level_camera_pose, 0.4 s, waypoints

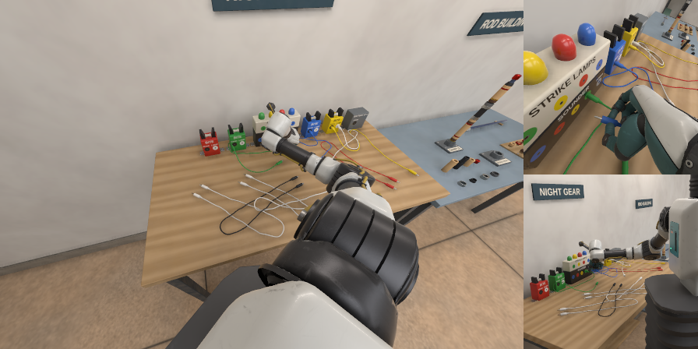R 109 565 680, -24 92 31, 90 9 43, 1, tips 17 35 107, 19 55 108, 7 45 62, -10 43 56, -22 42 51. Base. Head -51 49. Camera 627, 1 76 65, 100 -1 0
R527641420476592531590509543001t500500500i500500500m500500500r500500500l500500500 B500500500 E500500

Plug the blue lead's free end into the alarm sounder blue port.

R508647417479591534595512528001t502513494i502489493l501499500
